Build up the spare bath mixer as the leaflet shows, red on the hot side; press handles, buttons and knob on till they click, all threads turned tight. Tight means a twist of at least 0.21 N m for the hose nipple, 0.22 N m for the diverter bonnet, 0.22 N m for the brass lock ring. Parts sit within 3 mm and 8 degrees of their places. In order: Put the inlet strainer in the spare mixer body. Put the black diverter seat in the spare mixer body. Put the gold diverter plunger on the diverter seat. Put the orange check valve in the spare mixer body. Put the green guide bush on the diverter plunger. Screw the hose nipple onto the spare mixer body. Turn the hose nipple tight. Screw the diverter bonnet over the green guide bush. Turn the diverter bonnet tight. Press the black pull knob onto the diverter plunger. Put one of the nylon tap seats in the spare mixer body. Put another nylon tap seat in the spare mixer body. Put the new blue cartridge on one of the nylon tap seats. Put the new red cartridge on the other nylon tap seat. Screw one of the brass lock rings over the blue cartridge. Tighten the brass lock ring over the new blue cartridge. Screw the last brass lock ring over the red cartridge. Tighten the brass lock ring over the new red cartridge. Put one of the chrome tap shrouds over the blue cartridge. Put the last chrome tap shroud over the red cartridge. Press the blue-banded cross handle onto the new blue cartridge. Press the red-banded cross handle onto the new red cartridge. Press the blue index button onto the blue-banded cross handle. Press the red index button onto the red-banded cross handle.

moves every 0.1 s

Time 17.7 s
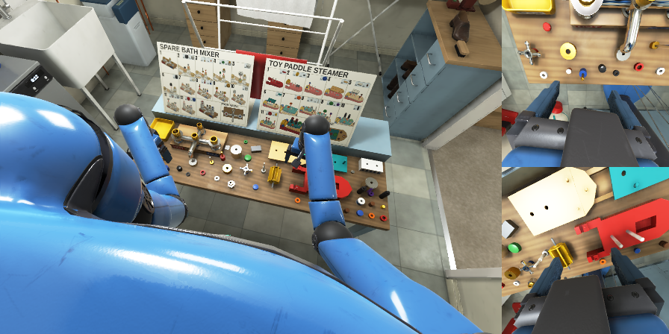C562 R550680351500600500592500461094e554638273 L408680360500600500592500462094e444646293

hold
L500498500
R500501500e500495499 L500494500e500494500
Re500490498 L500489500e500489500
Re500488497 L500487500e500486499
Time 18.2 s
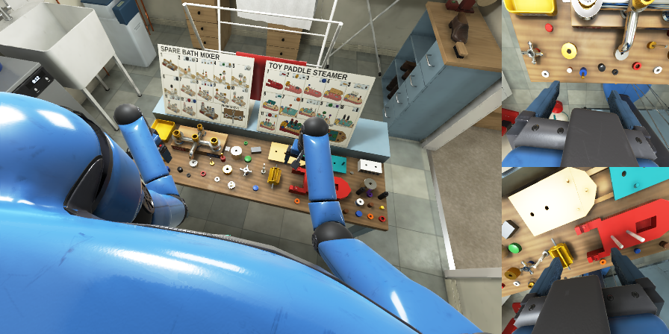C562 R550683351500600500592500461094e554639272 L408680360500600500592500462094e444647293

R500499499e500489497 L500488499e500488499
Re500492498 L500491499e500491499
hold
R500500500
hold
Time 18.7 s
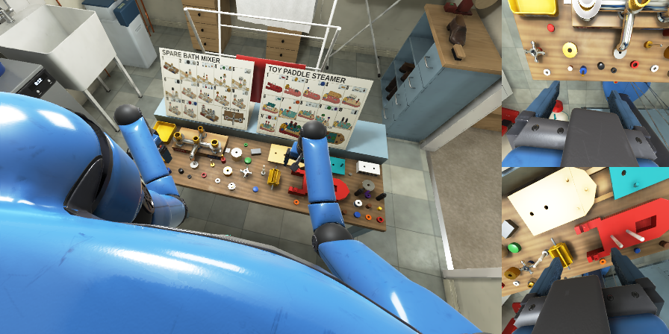C562 R550686351500600500592500461094e554639272 L408680360500600500592500462094e444646293

hold
hold
hold
R502499499 B500501501
R504500497 B501502503
R506500496500501500500 B501503504
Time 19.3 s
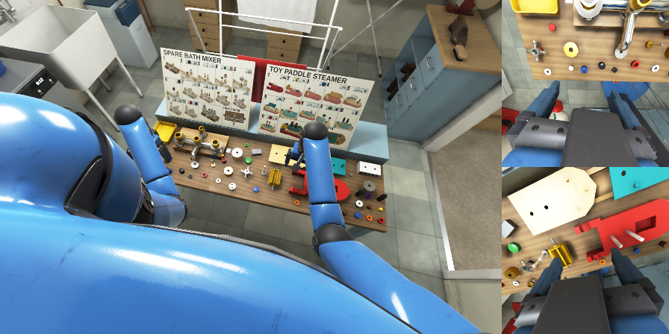C562 R550686350500600500592500461094e554639271 L408680360500600500592500462094e443646293

R508500495500502500500 B502504506
R510500493 B502505508
R512500491500502500500 B503506509
R514499489 B503507511
R516500488500502500500 B504508513
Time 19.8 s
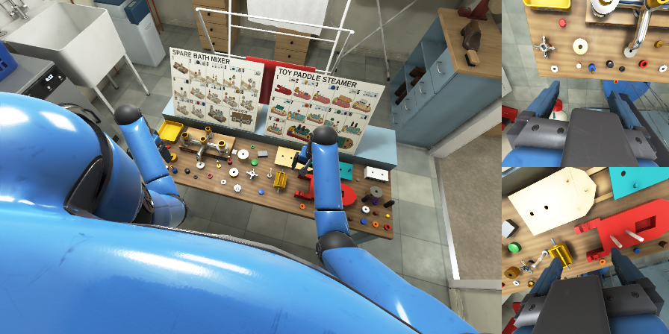C562 R558686345499600500591501458094e557641266 L408680360500600500592500462094e444646293

R518500487500503500500 B504509514
R519500486500504500500 B504511515
R521500484499503499500 B504512517
R522499482499503499500 B505512518
R523500481500504500500 B505512519
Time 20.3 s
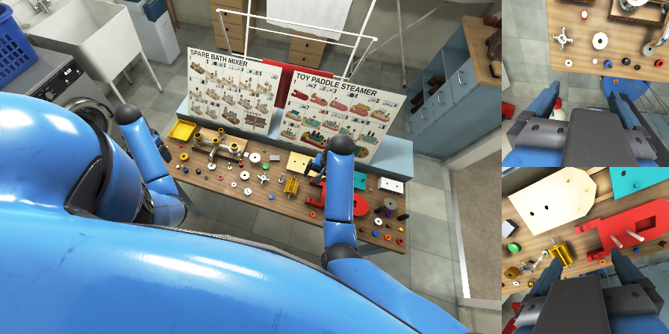C562 R568686338500600500588500453094e560644260 L408680360500600500592500462094e444646293

R524500480500504500500 B506513520
R525500478500504500500 B506514521
R525500477500504500500 B506514522
R525500477500504500500 B506514522
R525499476499505499500 B506515523
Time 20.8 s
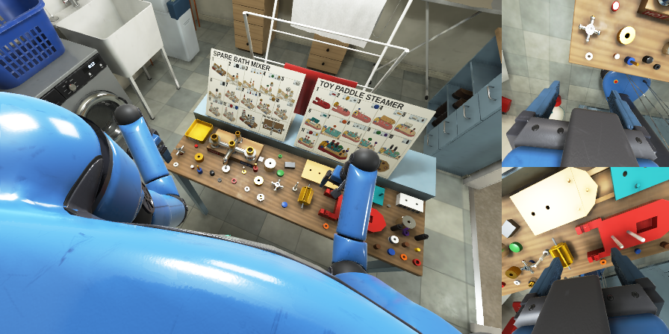C562 R582686326499600501584501446094e563647250 L408680360500600500592500462094e443646293

R526500474499505499500 B506516523
R525500474500504500500 B506515523
R524500474500504500500 B506515523
R525500473500505500500 B506515523
R524500473500505500500 B507515523
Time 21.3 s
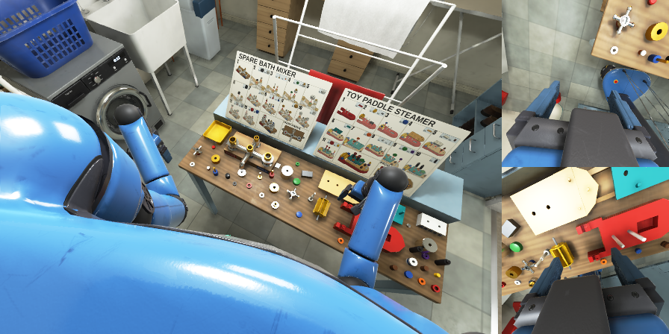C562 R598686310499600501578501438094e565649240 L408680360500600500592500462094e445646293

R522500473499504499500 B507515522
R522499474499504499500 B506515522
R521500474499504500500 B505514521
R519500475500504500500 B505513521
R518500475500504500500 B506513520
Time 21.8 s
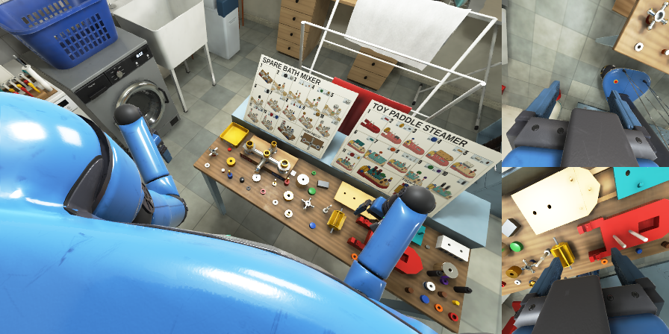C562 R609686295499600501573501432094e564650233 L408680360500600500592500462094e445646293

R517499476500504499500 B505512518
R516500478499503499500 B505512517
R515500480499503500500 B505511516
R513500481500503500500 B504510515
R511500483500503500500 B503508513
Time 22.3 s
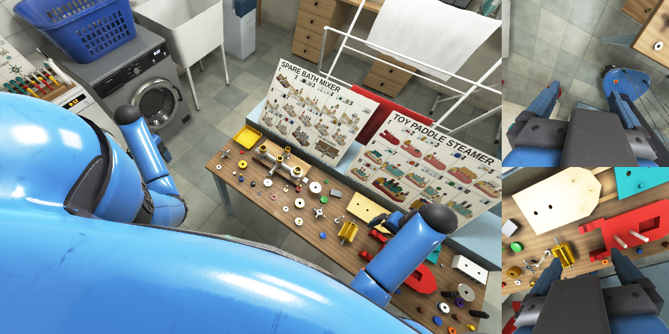C562 R618686284499600500569501428094e563651230 L408680360500600500592500462094e444646292

R510500484 B503508512
R509500486500502500500 B503507510
R507500488 B503506509
R505500491500501499500 B502504507
R504500494499501499500 B501503505
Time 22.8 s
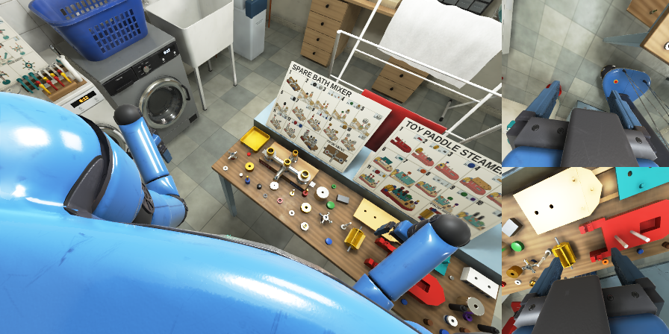C562 R621686277500600500567500426094e562651229 L408680360500600500592500462094e444646293

R503500495499501500500 B501502503
R502499497
hold
hold
hold
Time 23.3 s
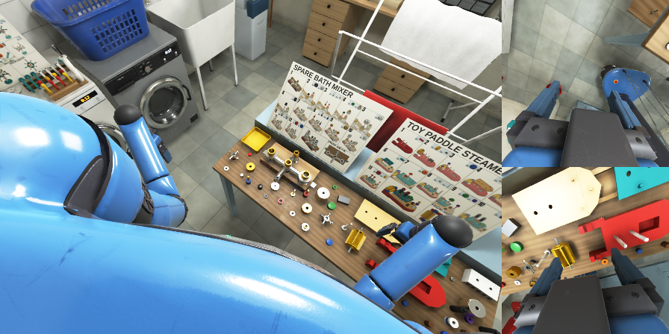C562 R622686277500600500566500425094e562651230 L408680360500600500592500462094e443646293

R500500500
hold
hold
R509499496500506500460
R520499492500512500460
R532499488500519500460
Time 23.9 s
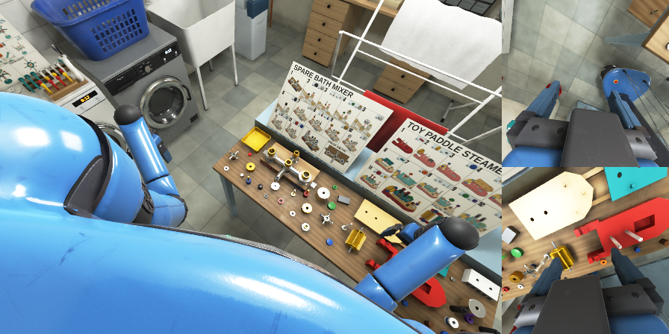C562 R626686275500600500559500420093e564651231 L408680360500600500592500462094e444646293

R541498484500525500500
R545497482500527500460
R546497482500528499463
R545497482500528499500
R545498481499528500500
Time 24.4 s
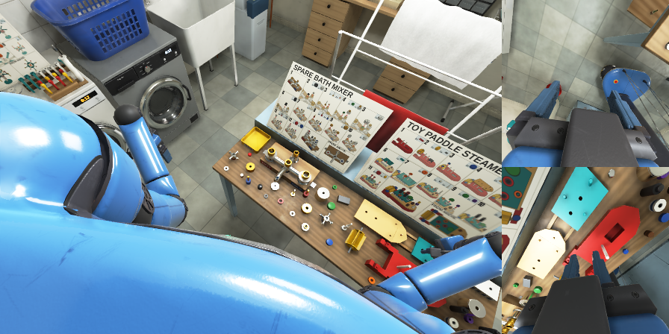C562 R648685267500600500517500402028e580648235 L408680360500600500592500462094e443646293

R546498481499529500500
R546499482500528499500
R544500483500527499500
R542501483500526499500
R536504485500522499500
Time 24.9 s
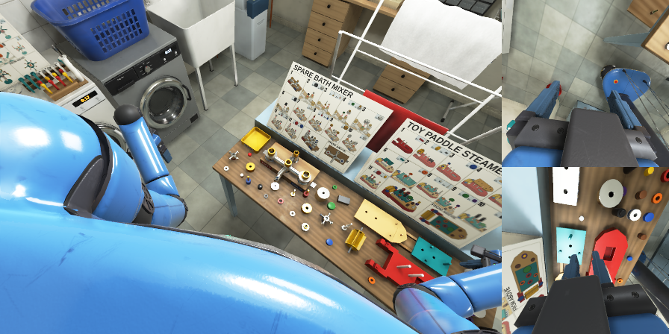C562 R673685257499600500464500407027e599640236 L408680360500600500592500462094e443646293

R529509489500518499500
R521517493500513499500
R514524495500509500500
R507531497
R503533499500501499500
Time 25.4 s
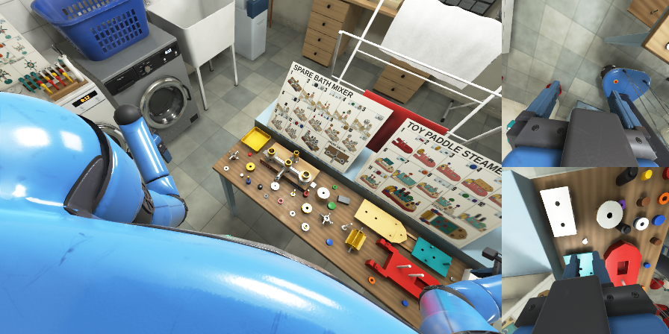C562 R686696252499600500440500420027e608634236 L408680360500600500592500462094e444646293

R501529500
R500521500
R499511500
R499503500
hold
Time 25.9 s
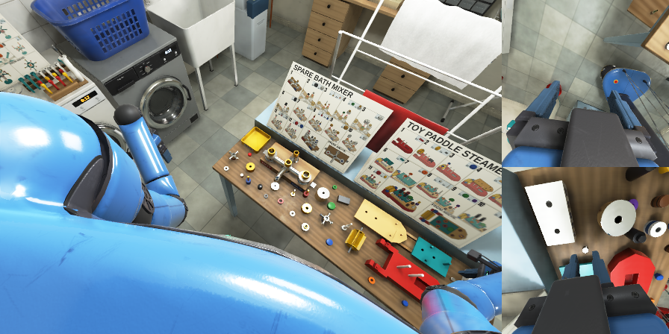C562 R686706252500600500440500420027e609634236 L408680360500600500592500462094e444646293

hold
R500509500500493500500
R501518500500486500500
R501521500500489500500
R500519500
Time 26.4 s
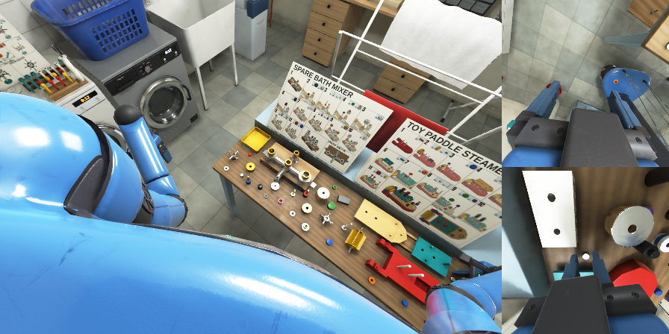C562 R686712252500600500451500413027e611633236 L408680360500600500592500462094e444646293

R500512500
R500503500
hold
hold
R500500500500500500482 L500500500500500500460
R500500500 L500500500500500500460
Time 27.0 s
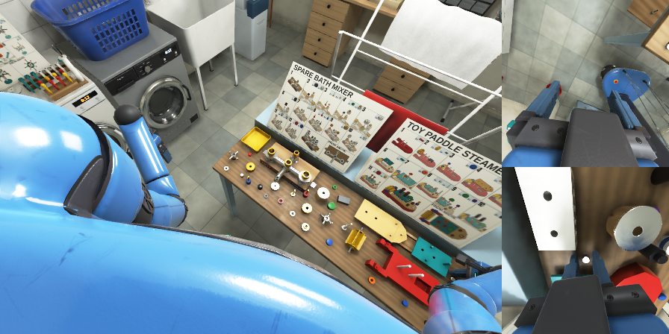C562 R686715252500600500452500413027e612632237 L408680360500600500592500462094e444646293

L500500500500500500460
hold
L500499500500500500460
L500499500500500500461
hold
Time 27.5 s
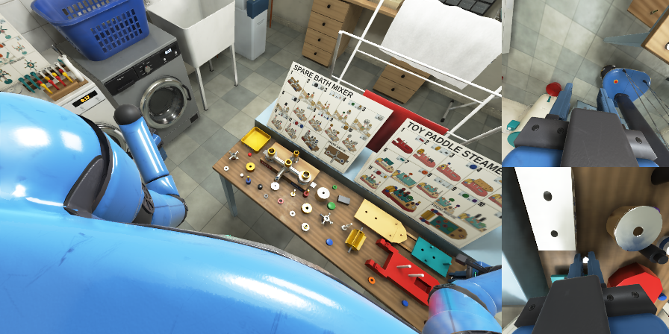C562 R686715252500600500452500413013e612632237 L408680360500600500592500462041e444646293

hold
R500498500 L502501499
R500489500 L510503497
R500479500 L521506494
R499471500 L534509490
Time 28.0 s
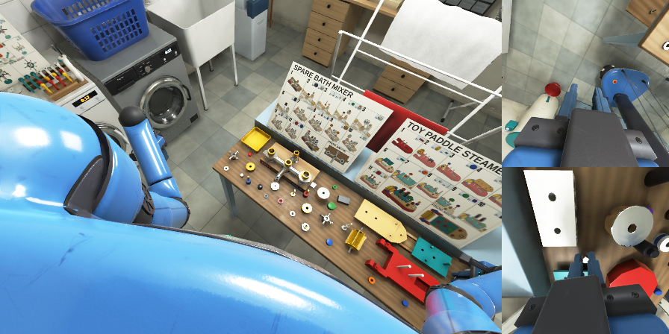C562 R686710252500600500452500413013e610633236 L413681359500600500592500462031e446647290

R497468502 L545512487
R489469509500497501500 L550513486
R480473518500494501500 L550512486
R470482528500492500500 L550512486
R462490534500491500500 L550513486500499499500
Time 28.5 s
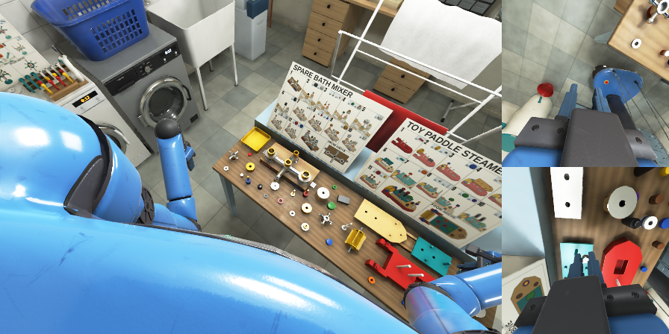C562 R678695259500600501459501409013e600639238 L439688352499600500592501462031e455651276

R459495536499490501500 L549513487
R459496537500489501500 L550513487
R459497537500489500500 L551513486
R460497537500490500500 L551512486
R460497537500490501500 L551512486
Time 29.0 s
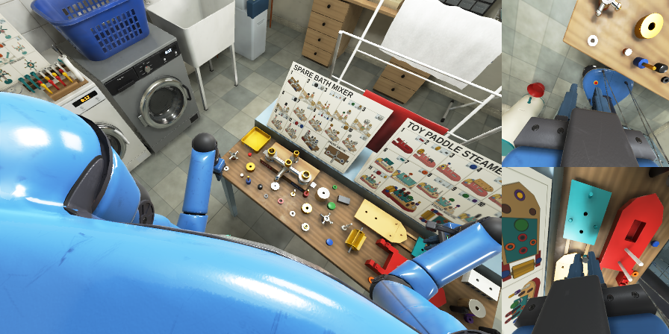C562 R656693279501600499477500403013e585645242 L467695344499600500593501462031e457651266

R460497537501489501500 L550513487
R459497537501489501500 L550513487
R459497537500490501500 L551513486500499499500
R460498537500490500500 L551513486
R460497537500490500500 L551513486
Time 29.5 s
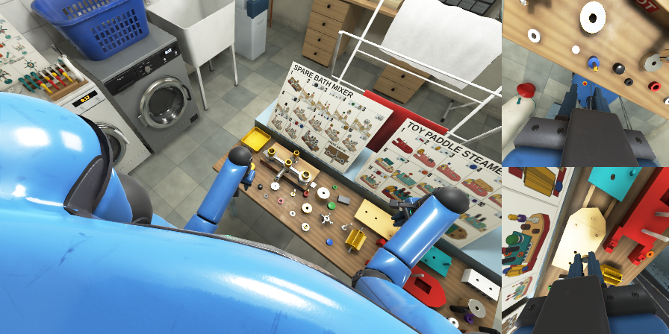C562 R633691300500600499497499400013e576647245 L495703336499600500593501463031e457651267

R460497536501489501500 L551512487
R460497537501489501500 L548512488
R460497537500490501500 L538510491
R460496537500490500500 L526507494
R460496537501489500500 L514503497
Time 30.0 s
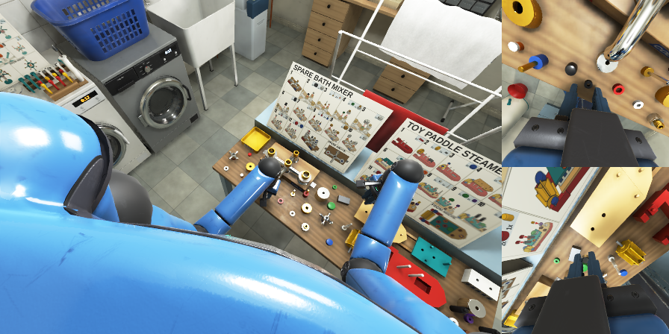C562 R610689320500600499517499402013e571646252 L517709330499600500593501463031e462651273

R460497537501489501500
R460496536500490501500
R460496536500490500500
R460497537501490500500
R461497537501490501500
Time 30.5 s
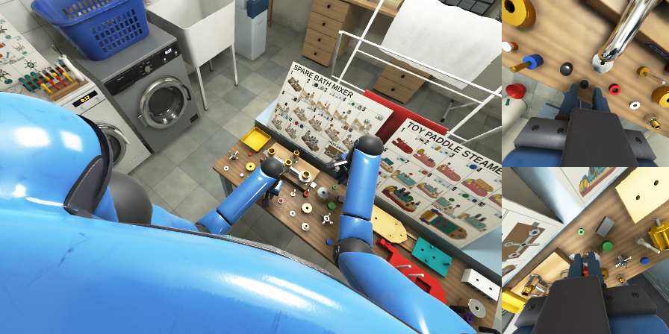C562 R588688340500600500537499407013e567642264 L519709330500600500593500463031e463651273

R460497536500489501500 L500500500
R460497536500489500500
R460497537501490500500
R460498537501490501500
R461501536500490501500
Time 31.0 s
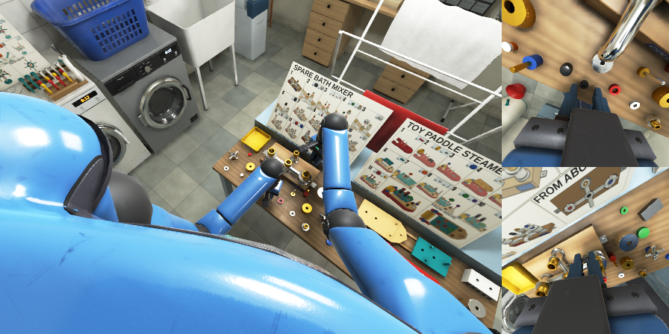C562 R565687361500600499555500416013e560632281 L519709330500600500593500463031e463651273

R463504534500490500500
R471505526501492500500
R481506518501495500500
R491504509
hold
